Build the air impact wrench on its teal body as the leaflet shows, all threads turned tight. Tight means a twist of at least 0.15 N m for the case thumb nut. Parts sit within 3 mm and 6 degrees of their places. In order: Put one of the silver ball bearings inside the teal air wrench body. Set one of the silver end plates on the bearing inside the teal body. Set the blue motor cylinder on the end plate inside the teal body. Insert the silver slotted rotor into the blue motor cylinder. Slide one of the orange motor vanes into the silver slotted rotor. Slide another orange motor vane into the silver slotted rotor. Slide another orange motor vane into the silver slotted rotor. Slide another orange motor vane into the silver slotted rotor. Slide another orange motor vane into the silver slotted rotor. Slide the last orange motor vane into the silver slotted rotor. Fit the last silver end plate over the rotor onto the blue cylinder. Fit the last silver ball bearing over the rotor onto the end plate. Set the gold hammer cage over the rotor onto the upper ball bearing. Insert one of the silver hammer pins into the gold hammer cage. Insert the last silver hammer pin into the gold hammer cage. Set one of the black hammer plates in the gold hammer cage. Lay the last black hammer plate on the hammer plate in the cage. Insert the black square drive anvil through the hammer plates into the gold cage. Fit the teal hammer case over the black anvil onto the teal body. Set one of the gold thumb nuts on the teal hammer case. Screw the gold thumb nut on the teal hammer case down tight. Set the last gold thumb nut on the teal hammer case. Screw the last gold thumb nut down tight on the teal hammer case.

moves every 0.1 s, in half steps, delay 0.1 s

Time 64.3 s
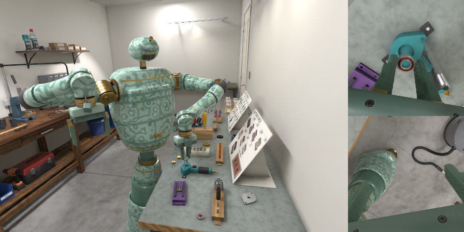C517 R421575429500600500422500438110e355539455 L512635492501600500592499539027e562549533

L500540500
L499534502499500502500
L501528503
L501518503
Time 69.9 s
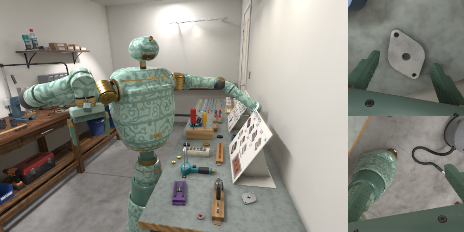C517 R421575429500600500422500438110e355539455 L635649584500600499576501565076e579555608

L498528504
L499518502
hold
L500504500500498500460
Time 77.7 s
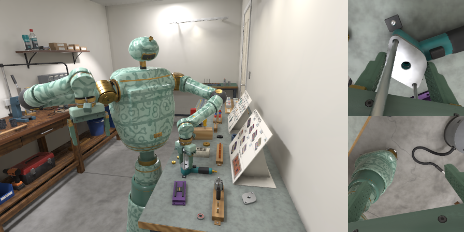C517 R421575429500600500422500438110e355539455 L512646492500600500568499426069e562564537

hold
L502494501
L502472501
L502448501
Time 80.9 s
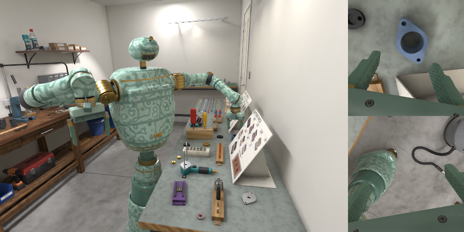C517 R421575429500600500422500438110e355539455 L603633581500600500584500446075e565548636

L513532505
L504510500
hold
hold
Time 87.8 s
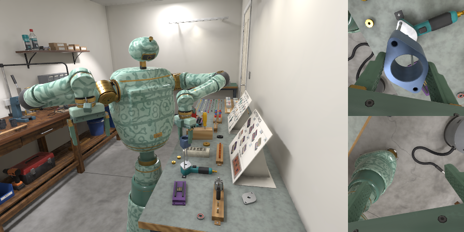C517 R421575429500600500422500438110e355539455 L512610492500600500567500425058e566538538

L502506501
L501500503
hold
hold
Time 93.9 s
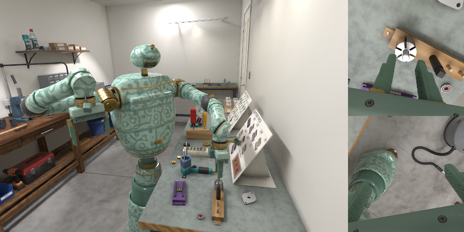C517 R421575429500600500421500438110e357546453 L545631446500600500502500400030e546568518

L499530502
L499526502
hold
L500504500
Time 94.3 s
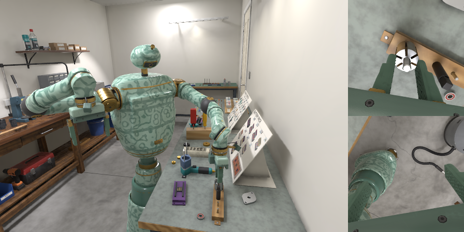C517 R421575429500600500421500438110e357546453 L546638447501600500502500400030e545571518

hold
L499500502500500500470
hold
hold
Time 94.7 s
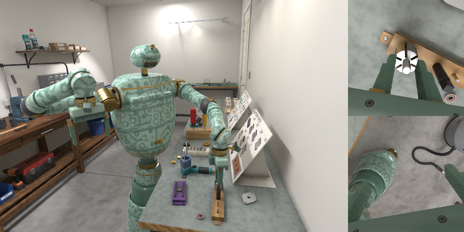C517 R421575429500600500421500438110e357546453 L545638447500600500502500400017e545572518

hold
L500490500
L500476500
L500462500
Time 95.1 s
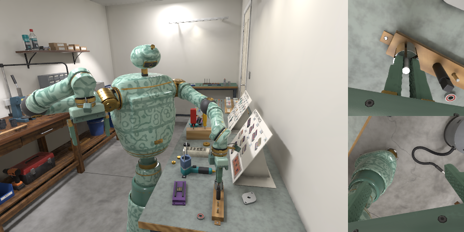C517 R421575429500600500421500438110e357546453 L546637447501600500502500400011e545571518

L499458502
L499464502
hold
L500492500
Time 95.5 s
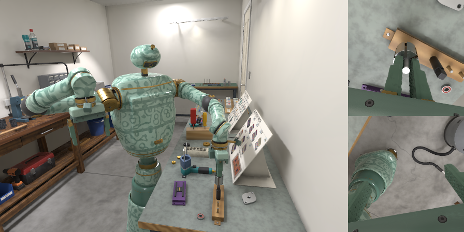C517 R421575429500600500421500438110e357546453 L546630447501600500502500400012e547568519

L500496500
hold
hold
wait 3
L498470504
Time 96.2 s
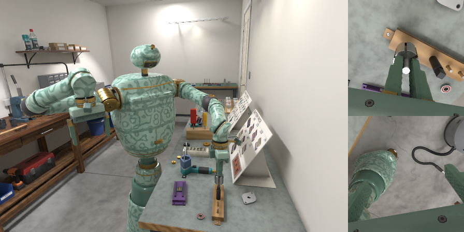C517 R421575429500600500421500438110e357546453 L546630447500600500502500400012e547568519

L496442507
L486422522
L469418543e551450533
L452426563e557448543
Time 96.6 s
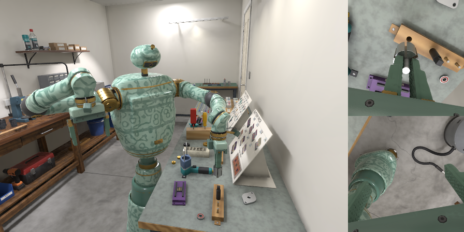C517 R421575429500600500421500438110e357546453 L543619450501600499502499400012e551563521

L443442576e551454546
L438450583e541456543
L437452584e531454536
L435452584
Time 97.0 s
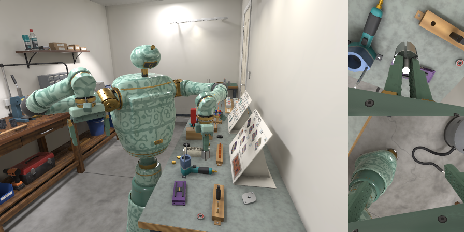C517 R421575429500600500421500438110e357546453 L532607465501600499502499400012e562553530

L437454584
L436458586
L436472586
L443512572
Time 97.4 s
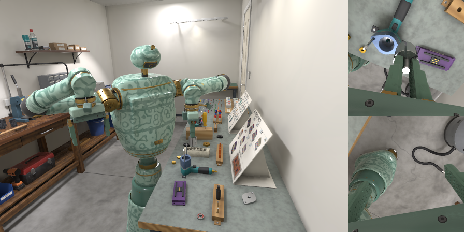C517 R421575429500600500421500438110e357547453 L518598483501600499502499400012e567543536

L459552553
L478576529
L492582512
L496574503
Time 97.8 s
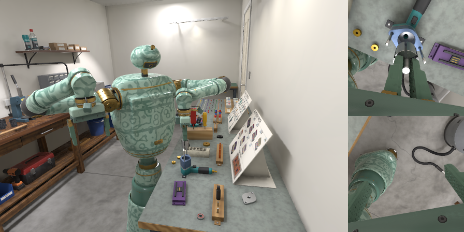C517 R421575429500600500421500438110e357547453 L511610492501600499502499400012e568546537

L497558501499500502500
L499532502
L502510501
hold
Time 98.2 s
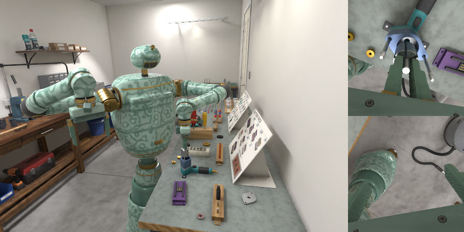C517 R421575429500600500421500438110e357547453 L511621492500600499502499400012e568555536

hold
L500506500
L503514499501502498500
L503516499
L500514500500500500500
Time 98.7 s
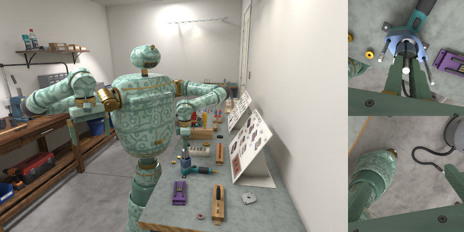C517 R421575429500600500421500438110e357547453 L511622492501600500502500400012e568557536

L499508502
hold
hold
hold
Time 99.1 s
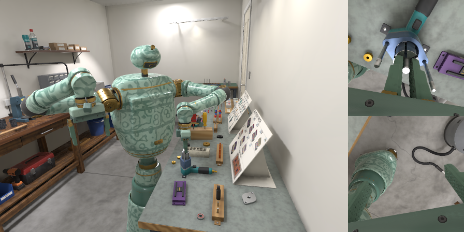C517 R421575429500600500421500438110e357547453 L512625492501600500502500400012e568558536

L500516500
L500536500
L500542500
L502532501
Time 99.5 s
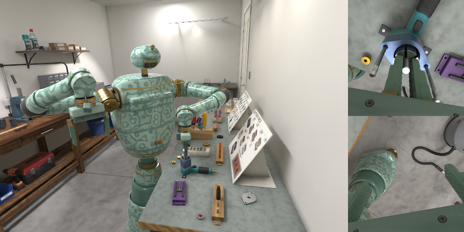C517 R421575429500600500421500438110e357547453 L512630492500600500502500400012e567561536

L501518503
hold
hold
hold
L500502500500500500511
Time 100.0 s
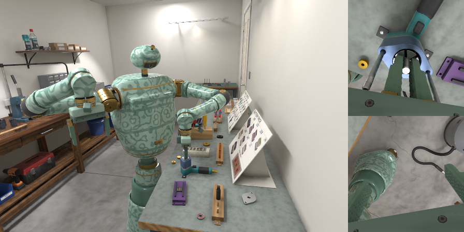C517 R421575429500600500421500438110e357547453 L512633492501600500502500400012e567565536

hold
hold
hold
L499486502
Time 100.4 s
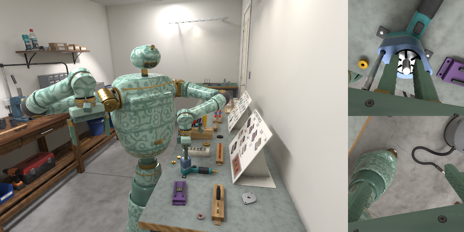C517 R421575429500600500421500438110e357547453 L512634492501600500502500400023e567565536

L499462502
L502434501e505458503
L504410502e506440505
L519410512500502500497e514438521
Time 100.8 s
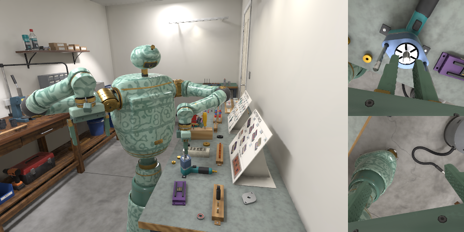C517 R421575429500600500421500438110e357547453 L512623492500600499502499400023e568560537

L547436526500508500500e528460546
L573474537500512500500
L587510545500512500500
L591536546501512498497
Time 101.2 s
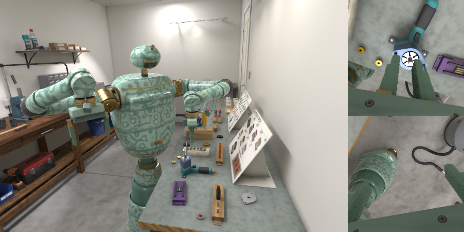C517 R421575429500600500421500438110e357547453 L523613498500600499496499400020e574551546

L589546545501514498500
L589546545501514498500
L587546545500514500500
L588548543500514500500
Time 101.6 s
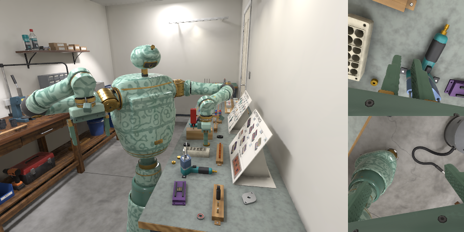C517 R421575429500600500421500438110e357547453 L543622507500600499486499401017e582559566

L586552542501512498500
L568552535499510497500
L541554521
L520544510501504498500
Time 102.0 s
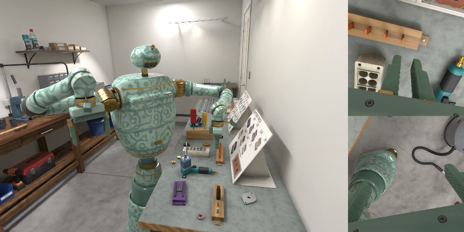C517 R421575429500600500421500438110e357547453 L559634515500600499477499403017e583566582

L507520504
hold
hold
hold
L501516503
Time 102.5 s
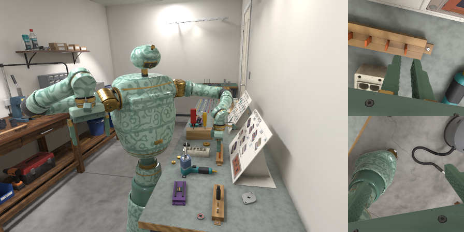C517 R421575429500600500421500438110e357547453 L560638516500600500476500403017e583569583

L501532503
L501536503499500502500
L502532501
L499518502
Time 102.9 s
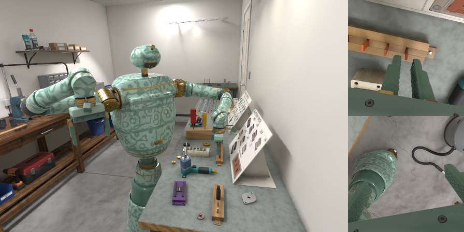C517 R421575429500600500421500438110e357547453 L561643516500600500476500403017e582571584

hold
hold
L502500501498500499484
hold
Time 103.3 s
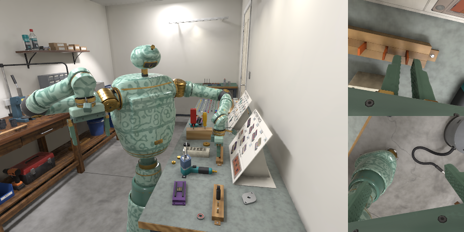C517 R421575429500600500421500438110e357547453 L561646517500600500476500403017e582573584

hold
hold
L499496502
L499484502
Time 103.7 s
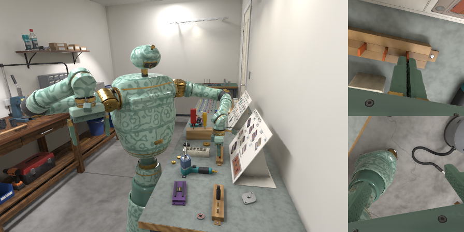C517 R421575429500600500421500438110e357547453 L561646517500600499476499403002e582573584

L500470500
L498462499
L500462500
L499476502
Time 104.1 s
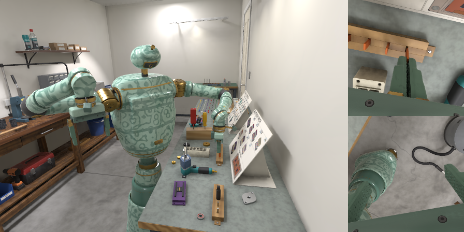C517 R421575429500600500421500438110e357547453 L561639517500600499476499403002e583570585

hold
L500500500
hold
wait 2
L499472502500494500500
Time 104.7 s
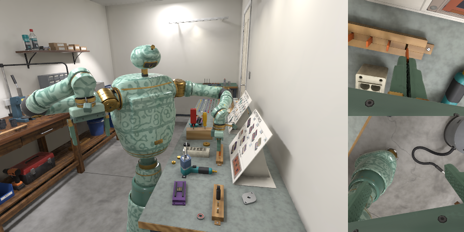C517 R421575429500600500421500438110e357547453 L561638517500600499476499403002e583569585

L496444500502488501500
L476426490502482501500
L451426477502478501500
L426440465502476501500
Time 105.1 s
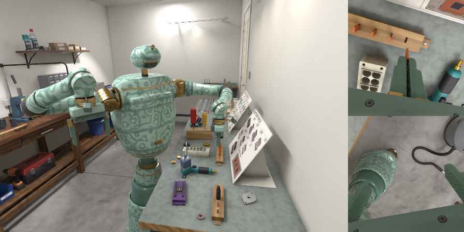C517 R421575429500600500421500438110e357547453 L559628516500600499484499401002e584564584

L410458456502476501500
L401466452500478500500
L401468452500478500500
L401468452501476503500
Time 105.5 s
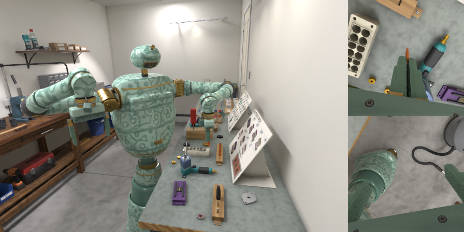C517 R421575429500600500421500438110e357547453 L541617507501600500501500400002e582557566

L403470453501476503500
L398478453499476502500
L400492454499478502500
L422522463499482502500
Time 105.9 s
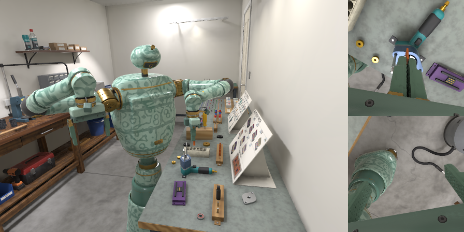C517 R421575429500600500421500438110e357546453 L519611497501600500519500402002e573549544

L448548474499488502500
L475562487
L493558496
L500538500
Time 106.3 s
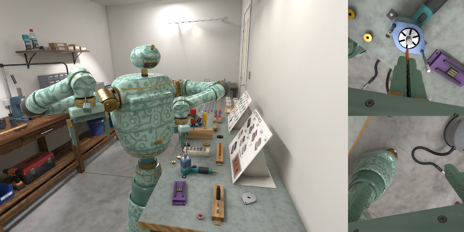C517 R421575429500600500421500438110e357547453 L507619491500600500528500404002e565553533

hold
hold
hold
L500506500
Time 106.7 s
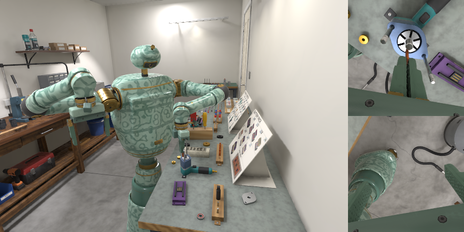C517 R421575429500600500421500438110e357547453 L507624491500600500528500404002e565557532

L498512499
L497514501
L499512502
hold
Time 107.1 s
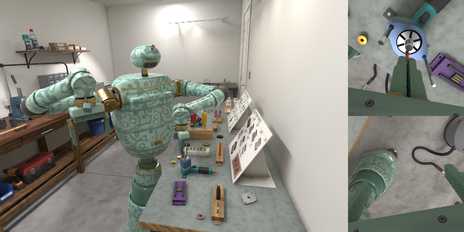C517 R421575429500600500421500438110e357547453 L507626490500600500528500404002e564558532

L502502501
hold
hold
L499512502
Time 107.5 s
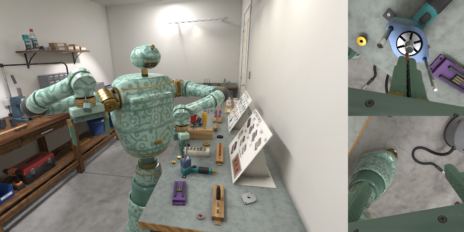C517 R421575429500600500421500438110e357547453 L507627490500600500528500404002e564559532

L499524502
L500528500
L500524500
L499514502
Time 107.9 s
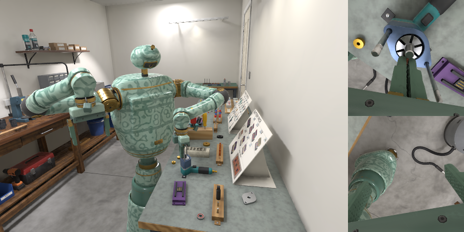C517 R421575429500600500421500438110e357547453 L507632490500600500528500404002e564562532

L500504500498498499500
hold
hold
L500498500500500500512
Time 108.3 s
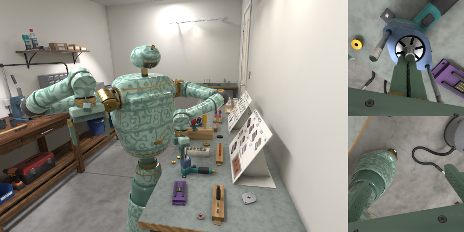C517 R421575429500600500421500438110e357547453 L507634490501600499529499404002e564563532

hold
hold
L499500502
L499496502
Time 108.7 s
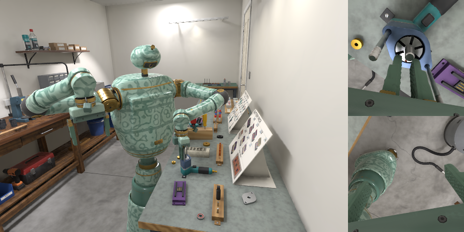C517 R421575429500600500421500438110e357547453 L507633490501600499529499404014e564563532

L499474502
L502446501
L502420501
L506406505500502500500
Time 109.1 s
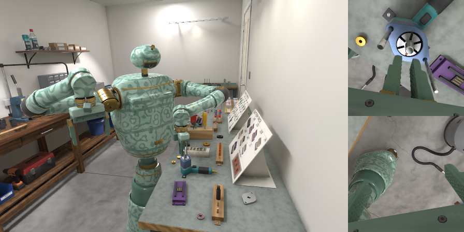C517 R421575429500600500421500438110e357547453 L507626490500600499529499404014e564559532

L532422521500508500500
L559446539500516500500e544476563
L579480552502520501500
L589508554501524498500
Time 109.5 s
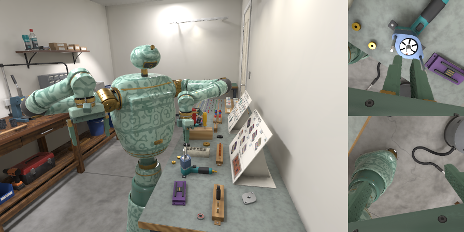C517 R420575429500600500421500438110e357547453 L515611496500600499521499402014e570548540

L589528554501524498500
L586538555501524498500
L585542554500524500500
L586546555500524500500
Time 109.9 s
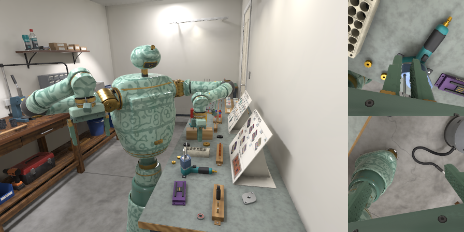C517 R421575429500600500421500438110e357547453 L534617507500600499503499400014e580554560

L585544554501522498500
L585544553501522498500
L582546551501524498500
L575548547499522497500
